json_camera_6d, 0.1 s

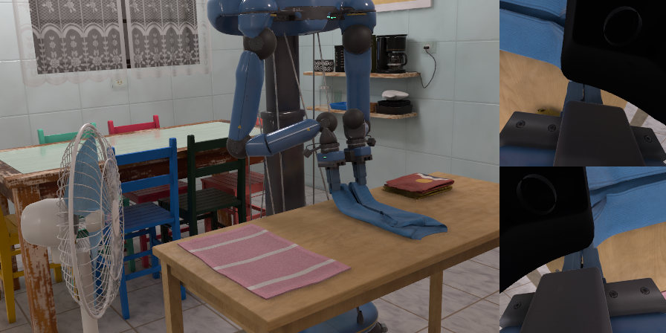R 292 71 1859, 13 99 7, 49 -1 -87, 8. L 395 53 1917, 13 99 7, -49 1 87, 7. Base. Camera 1348, -4 -97 -22
{"right": {"position": [0.292, 0.071, 1.859], "rotation": [0.864, -0.150, 0.480, 0.485, -0.005, -0.874], "gripper": 0.008}, "left": {"position": [0.395, 0.053, 1.917], "rotation": [-0.863, 0.146, -0.484, -0.488, 0.007, 0.873], "gripper": 0.007}, "base": [0.000, 0.000, 0.000]}

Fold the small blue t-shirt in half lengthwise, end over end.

{"right": {"position": [0.298, 0.053, 1.841], "rotation": [0.864, -0.143, 0.482, 0.474, -0.087, -0.876], "gripper": 0.006}, "left": {"position": [0.401, 0.035, 1.899], "rotation": [-0.863, 0.151, -0.483, -0.475, 0.086, 0.876], "gripper": 0.006}, "base": [0.000, 0.000, 0.000]}
